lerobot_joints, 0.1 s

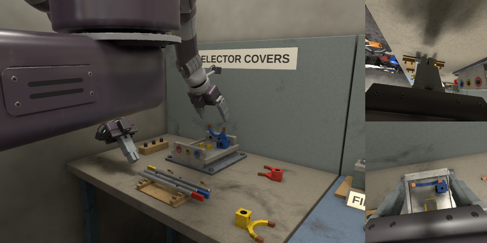R joints -20 85 -8 54 131 -26 72, 703 -39 148, 56 -15 -81, -22 -98 3, 86. L joints 9 72 24 66 -128 -50 22, 445 116 51, -15 -63 -76, 97 -23 0, 2. Torso joints 847. Camera -175 -393 345, 86 47 -22, 48 -88 -1
{"right_j1.pos": -19.5, "right_j2.pos": 85.0, "right_j3.pos": -7.8, "right_j4.pos": 54.3, "right_j5.pos": 130.8, "right_j6.pos": -26.0, "right_j7.pos": 72.5, "right_grip.pos": 92, "left_j1.pos": 9.3, "left_j2.pos": 71.6, "left_j3.pos": 24.4, "left_j4.pos": 66.1, "left_j5.pos": -128.0, "left_j6.pos": -49.6, "left_j7.pos": 21.8, "left_grip.pos": 2, "t1.pos": 847.0}

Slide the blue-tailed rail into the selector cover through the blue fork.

{"right_j1.pos": -20.0, "right_j2.pos": 83.9, "right_j3.pos": -7.0, "right_j4.pos": 56.0, "right_j5.pos": 126.0, "right_j6.pos": -26.5, "right_j7.pos": 70.6, "right_grip.pos": 92, "left_j1.pos": 8.0, "left_j2.pos": 74.2, "left_j3.pos": 24.3, "left_j4.pos": 64.2, "left_j5.pos": -126.6, "left_j6.pos": -49.0, "left_j7.pos": 21.6, "left_grip.pos": 6, "t1.pos": 847.0}
